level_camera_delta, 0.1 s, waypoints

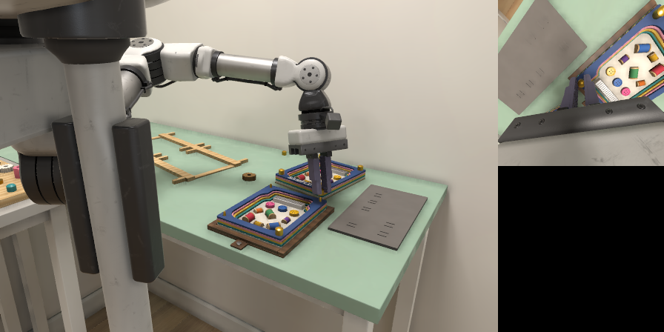R 151 311 721, 11 96 -24, -91 0 -42, 13. Base. Camera 371, 0 35 94, 100 -1 0

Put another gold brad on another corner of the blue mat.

R501511501500500500494 B500500500
